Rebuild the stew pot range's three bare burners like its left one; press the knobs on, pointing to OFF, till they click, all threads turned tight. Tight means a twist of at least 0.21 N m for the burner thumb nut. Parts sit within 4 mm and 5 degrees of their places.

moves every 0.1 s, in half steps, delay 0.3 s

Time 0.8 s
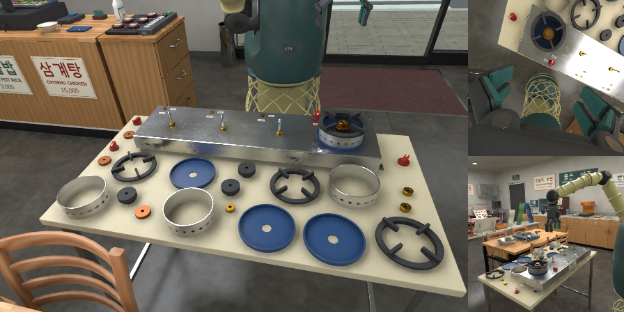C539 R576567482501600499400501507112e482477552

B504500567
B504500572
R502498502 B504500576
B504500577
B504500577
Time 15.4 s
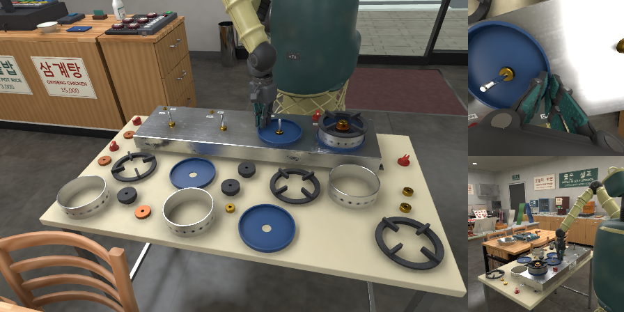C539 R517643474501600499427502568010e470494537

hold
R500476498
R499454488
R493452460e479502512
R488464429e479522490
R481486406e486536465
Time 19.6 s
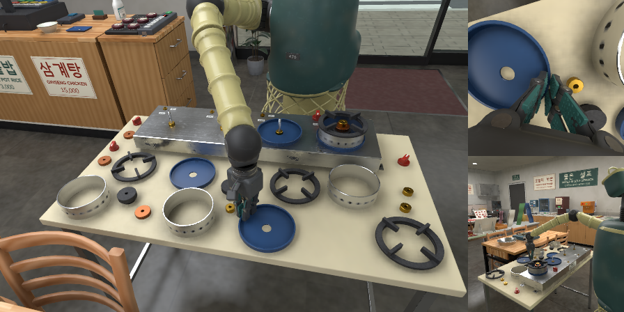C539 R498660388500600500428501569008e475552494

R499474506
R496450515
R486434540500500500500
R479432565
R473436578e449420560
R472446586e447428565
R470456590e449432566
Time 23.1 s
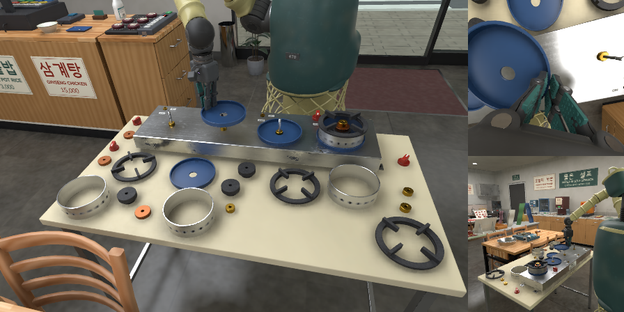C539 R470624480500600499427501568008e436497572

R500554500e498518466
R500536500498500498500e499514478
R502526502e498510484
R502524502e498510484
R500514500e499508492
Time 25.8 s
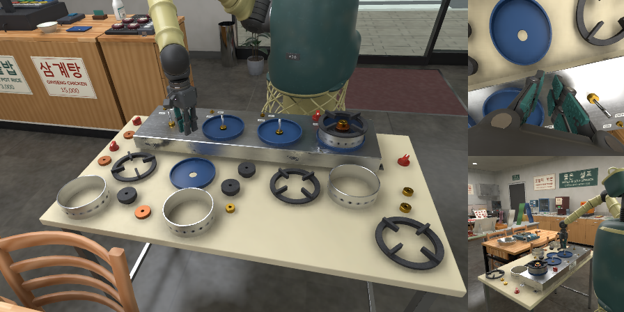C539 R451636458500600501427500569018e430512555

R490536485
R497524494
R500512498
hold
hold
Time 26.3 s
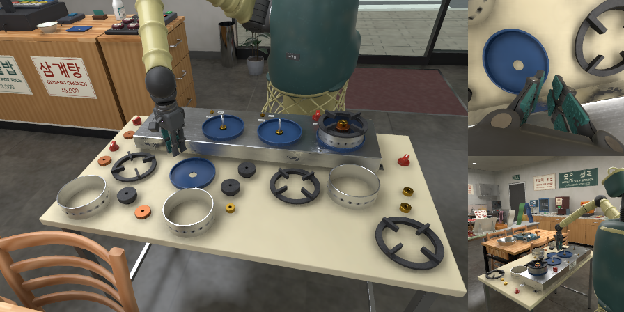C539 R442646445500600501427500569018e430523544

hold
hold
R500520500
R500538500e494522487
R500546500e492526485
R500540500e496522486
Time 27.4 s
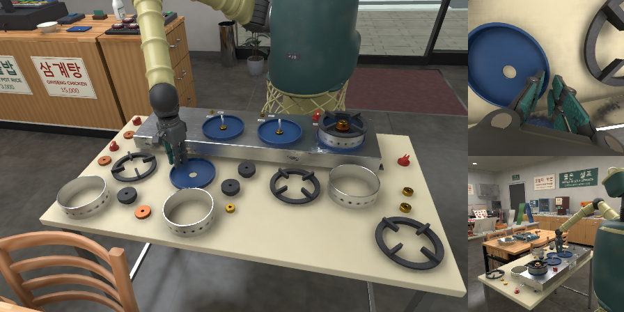C539 R442659445500600500427500569018e429529540

R502500500500500500482
hold
hold
hold
hold
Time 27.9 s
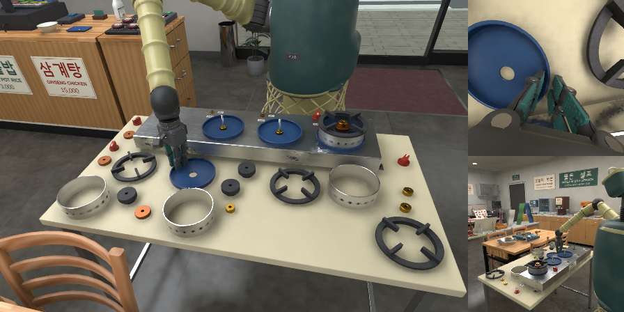C539 R442660445500600500427500569018e429530539

hold
R500472500
R500442502
R497414508e496460539
R494400515e492458551
R485398526e491454561
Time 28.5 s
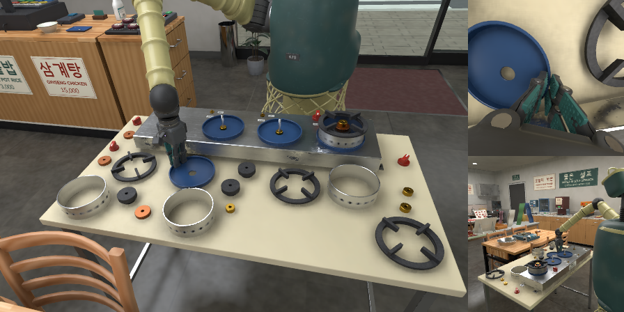C539 R442657445500600500427500569008e429528540

R477406541e488456570
R469422560e479462581
R460442575e474472590
R457458579e472480590
R457468577e474488586
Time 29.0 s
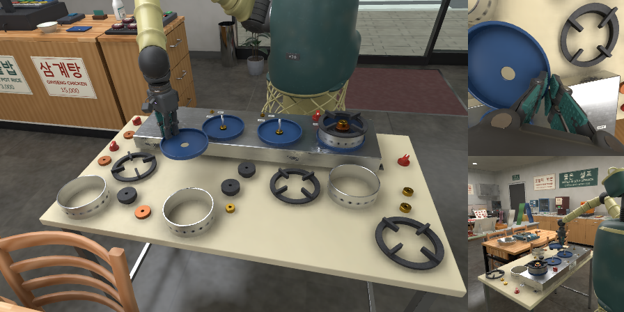C539 R438631453500600500427500568008e428516554

R463478567e478492573
R472486554e482498556
R482496534
R490504521
R495504511
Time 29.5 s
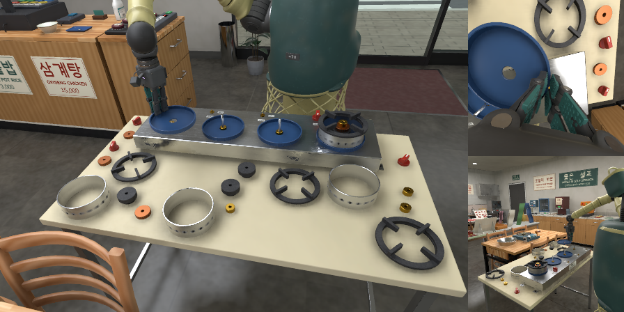C539 R427622473500600499427500568008e421510578

hold
hold
hold
hold
hold
hold
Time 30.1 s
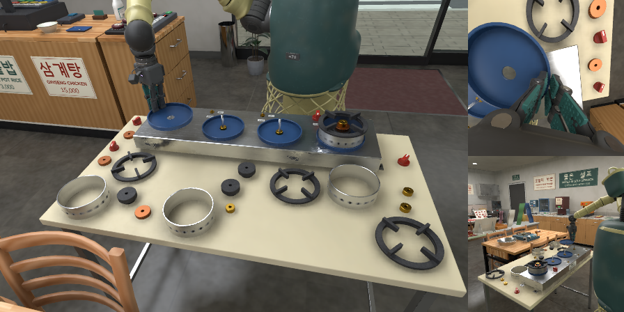C539 R425623477500600500427500569008e420510584

R493500527
R484502556498500498500
R478504575496500496500e475512581
R475508579e474518586
R481518561498500498500e477520565
R490528535498500498500e484518536
R496548515e486520502
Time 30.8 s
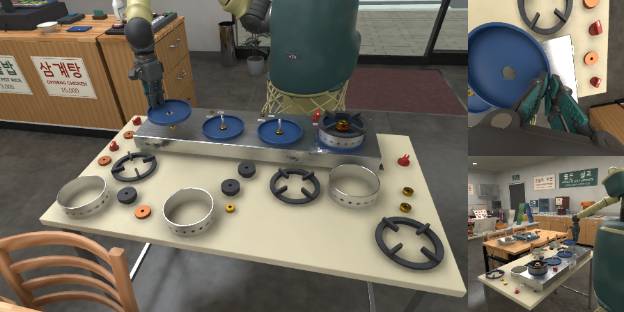C539 R422623488501600498427502568008e417511595

R500564504e488522481
R502556500e490518479
R502536502498500498500
R502526502
R502524500
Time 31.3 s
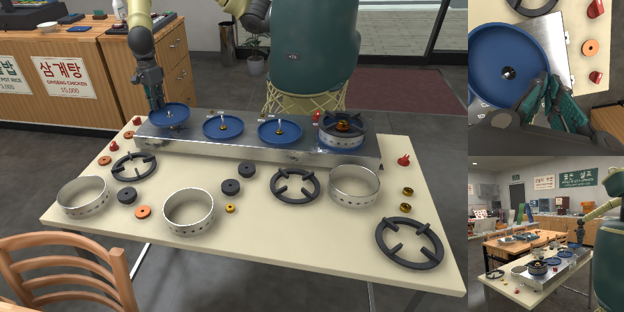C539 R419635496501600498427503568008e412517601

R500514498
R500502500
hold
hold
hold
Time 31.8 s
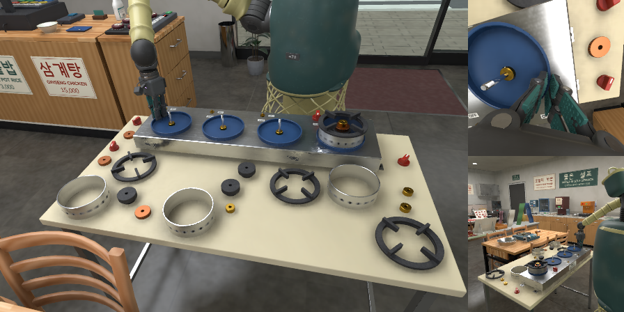C539 R419643497502600497427504568008e411519599

hold
R502500500500500500510
hold
hold
hold
hold
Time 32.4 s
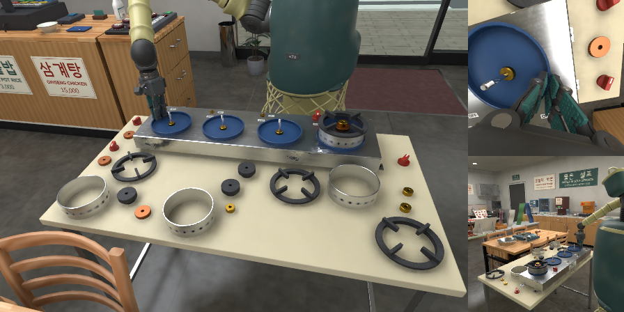C539 R419643497502600497427504568014e411519598

hold
R500470498
R500442496500500502540e510482521
R500420484500500502540e514478517
R498418466500500500540e516476498
R495442440502500500535e516482460
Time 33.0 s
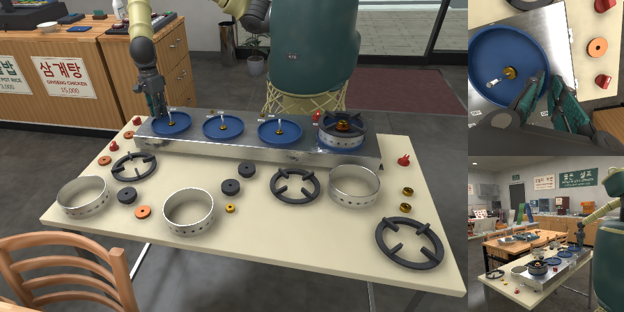C539 R419639496502600497427504568018e411518599

R493474418e514494426
R491506402e511510404
R488524399e512520396
R488532399500500502500e512528394
R490530396500500502500e514532396
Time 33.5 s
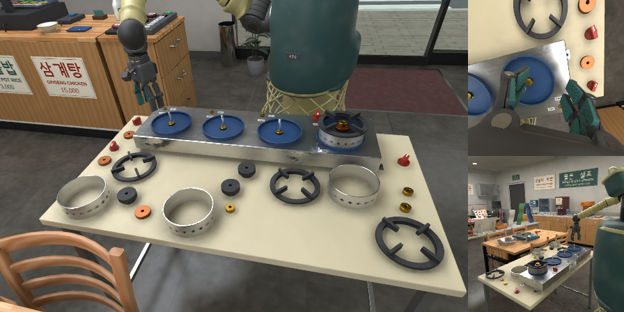C539 R417624482502600498427503569069e415514593

R490532396e517536399
R488532397e519542403
R488532397e521546403
R490532396498500502500e523552405
R490532396e527556406
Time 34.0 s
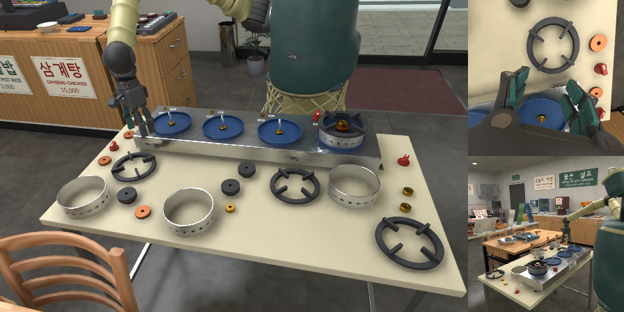C539 R414632454502600499427502569069e419521565

R490532396500500502500e532562408
R489530403e534564411
R491528408e535564419
R493524424e533558434
R495518440e528548448
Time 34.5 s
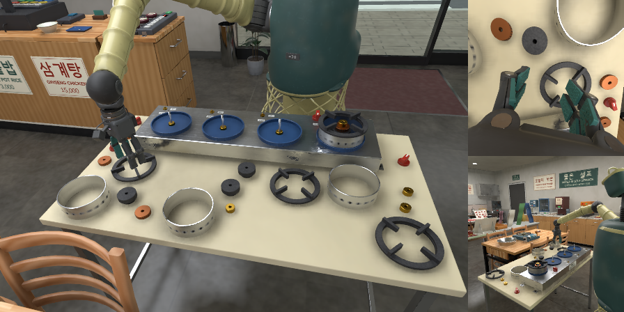C539 R410640425501600501427500569069e426537538

R495512458
R497508474
R499504488
hold
R500500500
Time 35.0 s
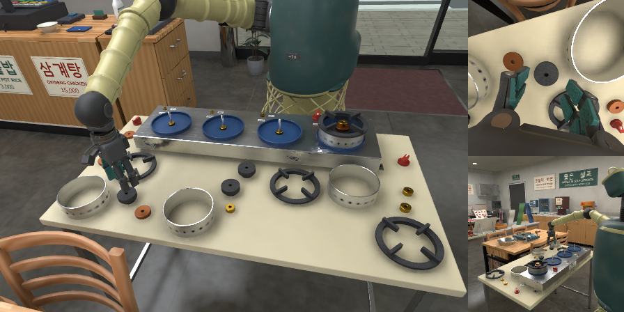C539 R408645409501600501428500569069e434552520

hold
hold
R498520502
R496542502
R498550502
R500544500
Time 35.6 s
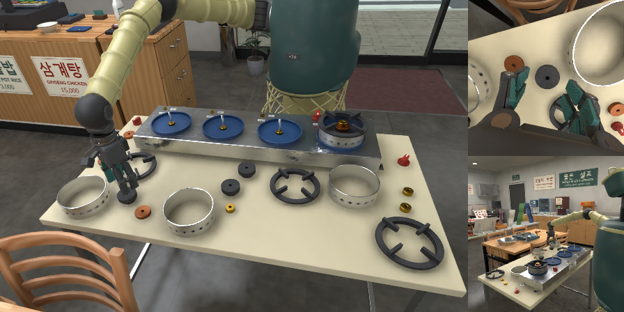C539 R408646408500600500428500569069e435553519

R502534500
R502526500
R500514500
hold
hold
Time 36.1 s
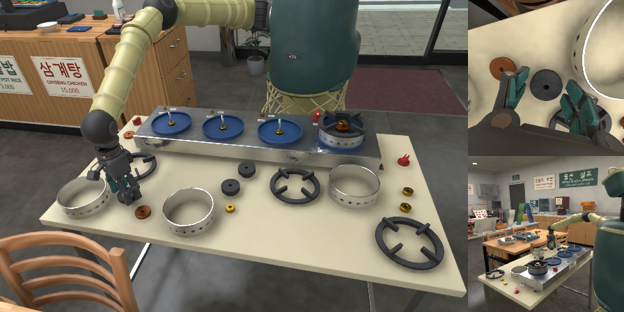C539 R407658408501600500428500569069e435559517

R502498500500500502460
R502500500500500502460
R502500500500498500460
R502498500500500500490
R500498500500500500490
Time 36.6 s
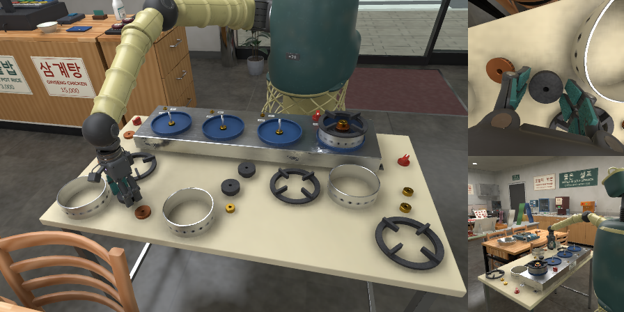C539 R407659408500600500428500569057e435559517

R500498500500500500490
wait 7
R502496500
hold
hold
R503472510e490482515
R507448521e483460528
R513432547
R522432570
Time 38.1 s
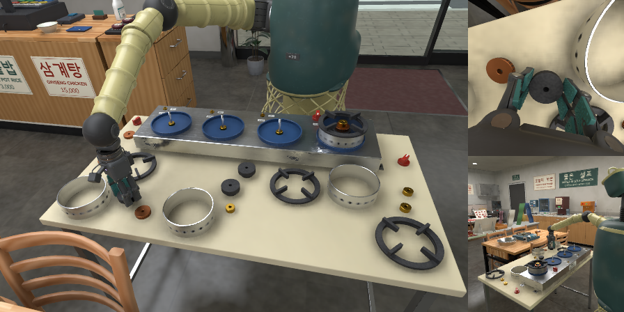C539 R407659408500600500427500569055e435559517

R526438584
R528446589e471424580
R531452591
R529454591
R529456593e483440580
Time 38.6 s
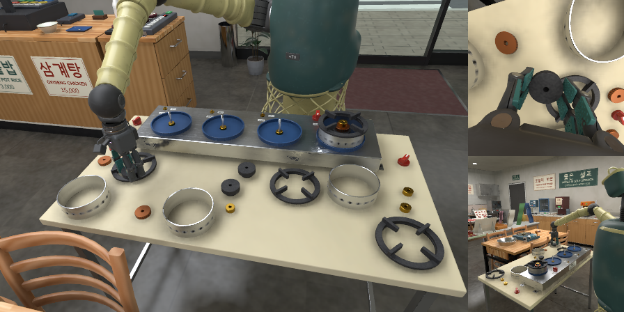C539 R412644422499600499427500569055e429540532

R531458593e483448582
R529458595e487450582
R529458593e491452582
R530460589e493458577
R528464581e494466573
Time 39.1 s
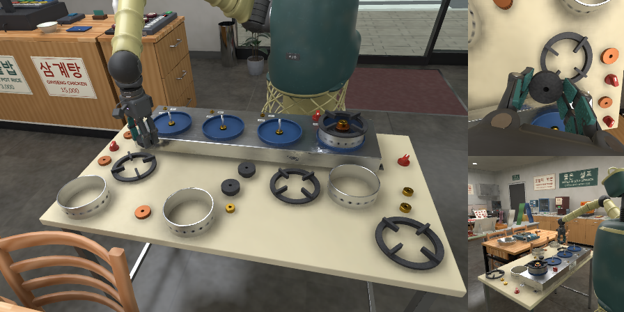C539 R421633447499600499427500568055e423522555

R522470566
R516476552
R512482537
R509488523
R503494510
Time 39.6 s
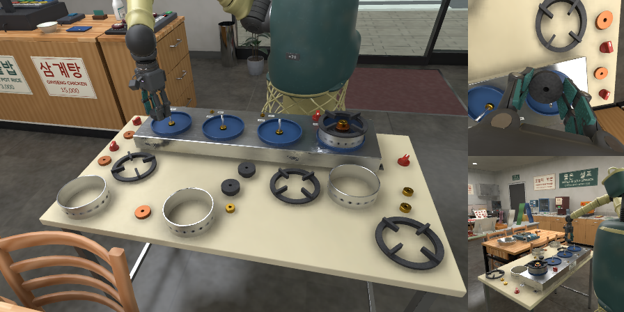C539 R428623470500600499427500568055e422510577

hold
R502498500502500500500
hold
hold
hold
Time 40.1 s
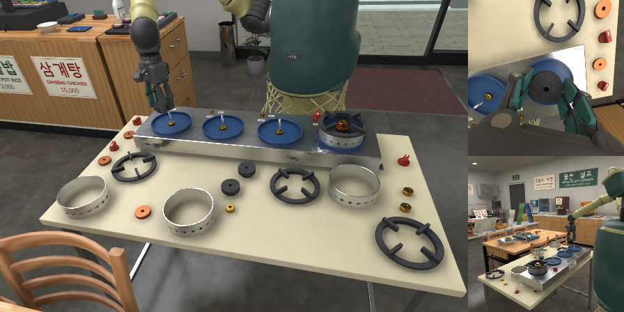C539 R430621475500600500427500568055e422508582

hold
R507502523e492500521
R513506545e490498537
R513512545
R509518529
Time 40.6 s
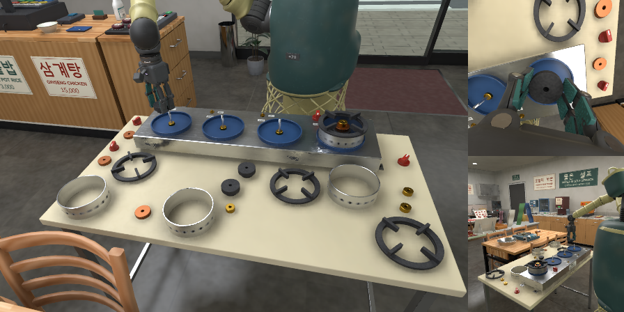C539 R430621476500600500427500568055e422508581

R506524513
R502528504
R502540500e492516481
R502552500e489522477
R502548500
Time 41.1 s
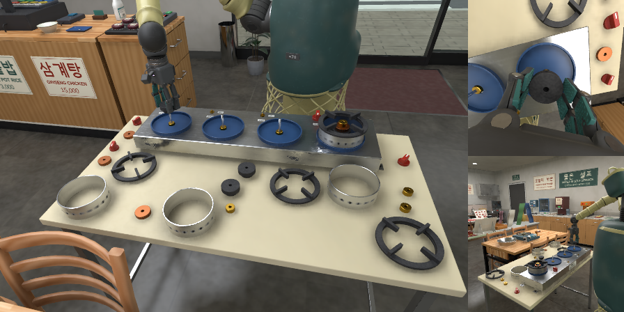C539 R433627484500600500427500568055e421508587

R500532500
R502512500
hold
hold
hold
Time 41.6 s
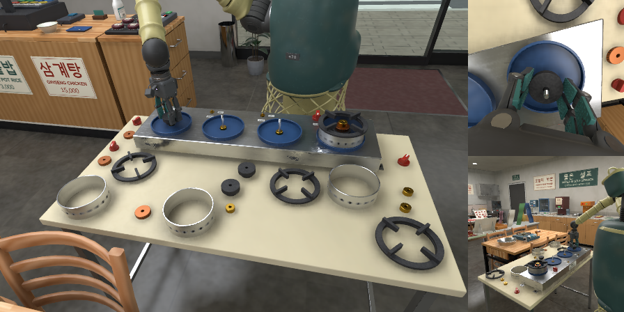C539 R432639484500600500427500568055e419512582

R500500502500500500513
hold
hold
hold
hold
hold
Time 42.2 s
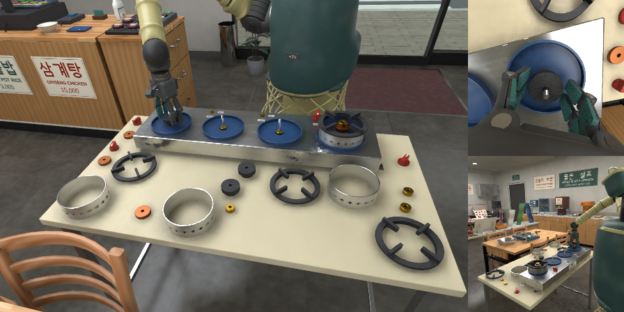C539 R433639484500600500427500568068e419512581

R502472500
R502446498e507484523
R507436491e508482519
R516442480500498500500e512482503
R537464451500494500500e522486463
R556488429502492500500e530494428
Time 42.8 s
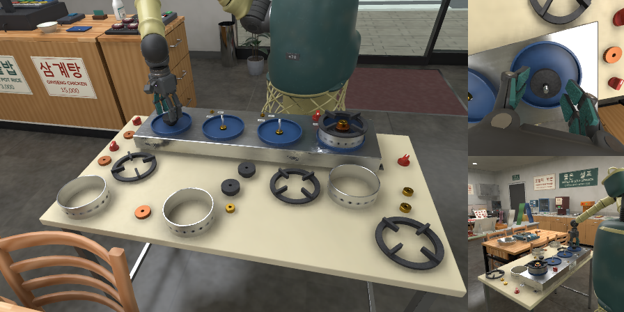C539 R432633484500600500427500568068e420510584

R565508416502492500500e532504410
R567520416500492500500e531510406
R563526418498492500500e534514408
R563528418498492500500e534518410
R565530418498492500500e534524411
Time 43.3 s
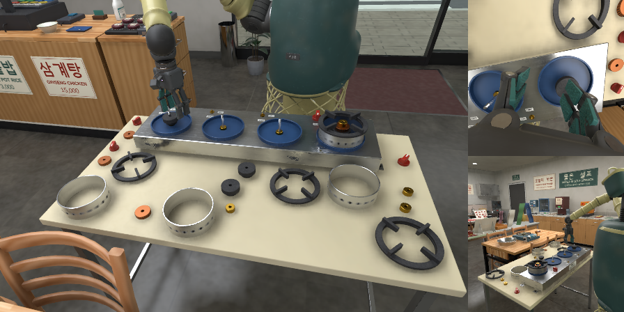C539 R443625470500600501424499565068e426508571

R565530416498490498500
R563530418498490498500
R563530418498492500500e543534419
R565530418498492500500e543538421
R563530418498492500500e545540422
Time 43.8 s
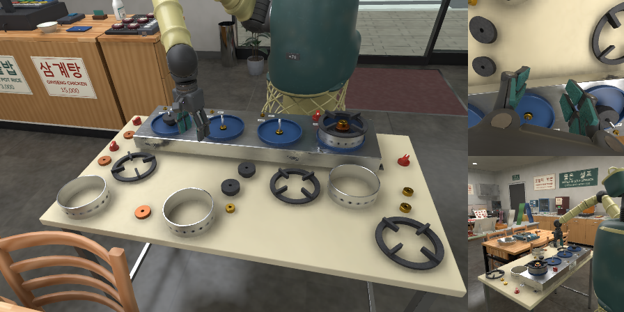C539 R461633447500600501419499558068e436514546

R559528421498492500500e546540428
R556528427498492500500e543542435
R547522438498494500500
R535518452498496500500
R524512467498496500500
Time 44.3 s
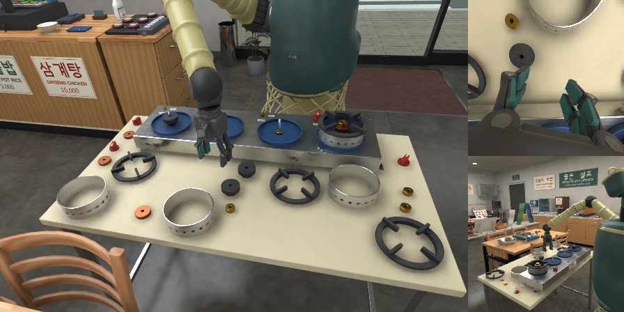C539 R478641424500600501414499551068e449524523

R516506480
R507502491
hold
R500500500
hold
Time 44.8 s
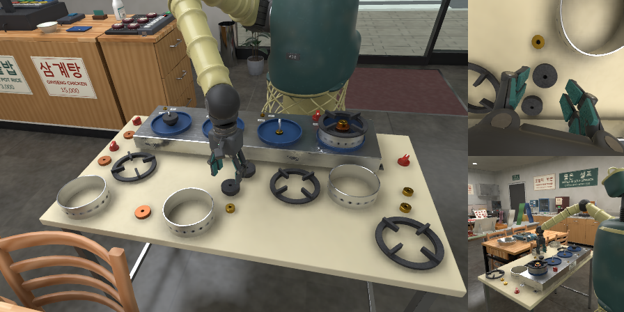C539 R487645412500600501412499548068e457531512

hold
hold
R500520500
R500540500
R500548500500500498500e493526491
R500542500498500498500e491524493
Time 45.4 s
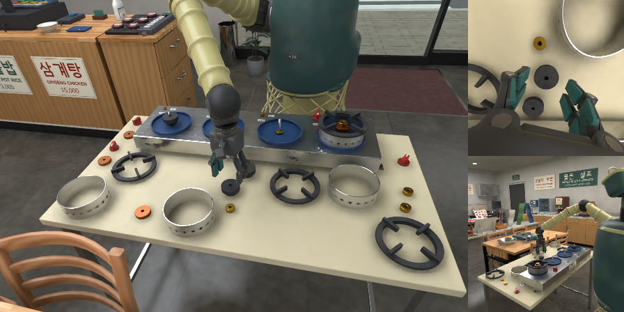C539 R487646412500600500412500548068e457531512

R498534502e497518492
R500524502e497514494
R502512500
R500504500
hold
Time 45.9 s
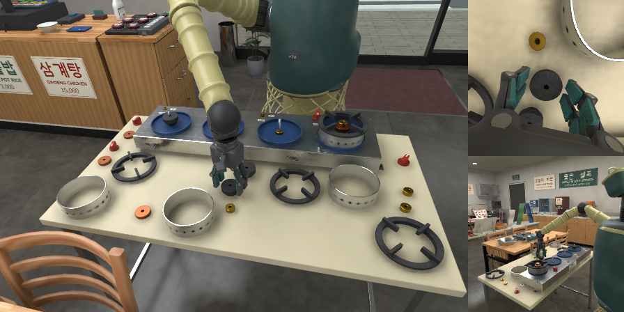C539 R487658412500600500412500548068e456537509

R500500500500500500460
R500500500500500500460
R500500500500500500460
R502498500500500500460
R502498500500500500490
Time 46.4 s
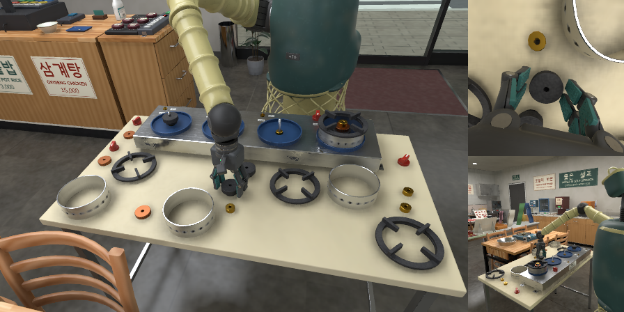C539 R487659412500600500412500548060e456538509

R500498502500500500490
R500498502500500500490
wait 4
R500474502
R499448510
R497426530
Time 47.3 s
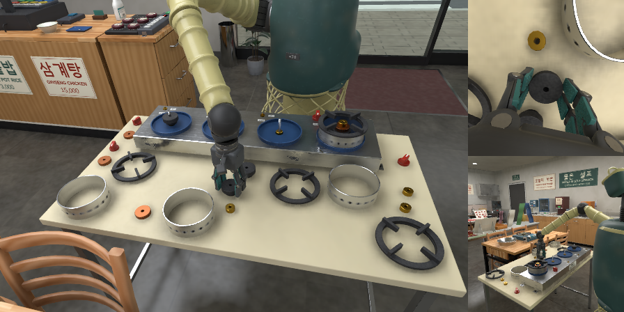C539 R487659412500600500412500548056e456538509

R494420551e478438551
R492424567e471436562
R491434578e472438568
R490444586e472442570
R490450590e472446572
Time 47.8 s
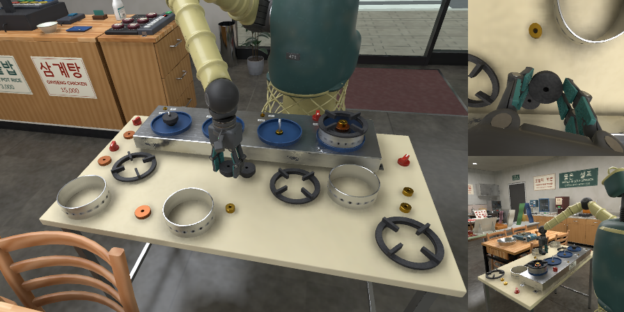C539 R486643420500600499412501548056e454527517

R490454592e472448574
R488456592e475454575
R490458586e476460573
R491462578e480466567
R493470565e484472556
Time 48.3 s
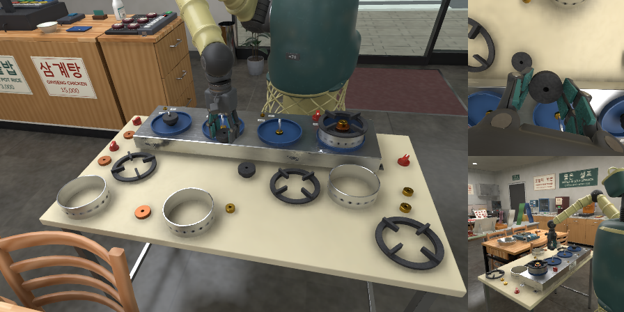C539 R484629444500600499412501548056e446511537

R496476551e487482544
R496482535
R497488523
hold
R500496502
